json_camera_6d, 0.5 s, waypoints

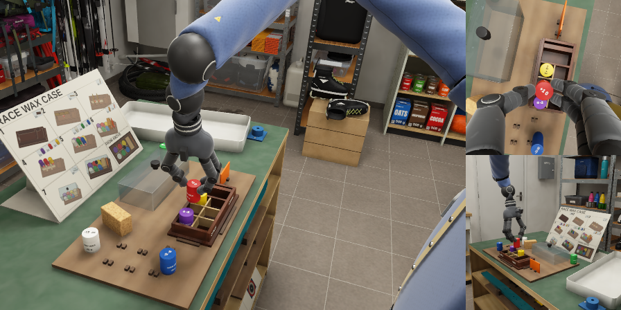R -98 66 969, -1 71 70, 98 15 -14, 26, tips 0 -26 176, 15 23 178, -15 23 178. Camera 687, 6 -86 -51
{"arm": {"position": [-0.098, 0.066, 0.969], "rotation": [0.200, -0.688, 0.697, 0.980, 0.147, -0.136], "gripper": 0.026, "thumb": [0.000, -0.026, 0.176], "index": [0.015, 0.023, 0.178], "middle": [-0.015, 0.023, 0.178]}}

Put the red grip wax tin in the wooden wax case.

{"arm": {"position": [-0.100, 0.098, 0.989], "rotation": [0.204, -0.664, 0.719, 0.979, 0.147, -0.143], "gripper": 0.012, "thumb": [0.000, -0.015, 0.172], "index": [0.015, 0.015, 0.175], "middle": [-0.015, 0.014, 0.176]}}
